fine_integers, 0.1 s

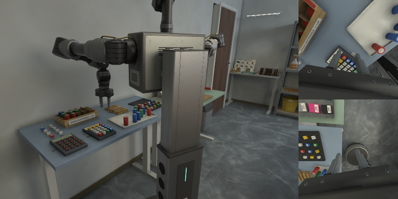R 403 -400 219, 0 1 -100, -78 -63 0, 42. L 403 249 137, 0 0 -100, -63 -78 0, 42. Base. Camera -767 511 545, 85 -43 -30, -45 -89 1
40271,-39962,21920,-28327,13470,24,4196,40258,24913,13736,-29598,10520,-30,4184,0,0,0

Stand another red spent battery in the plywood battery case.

40274,-39960,21911,-28323,13468,28,4196,37246,20012,13609,-29204,11536,-37,4184,4,0,-6
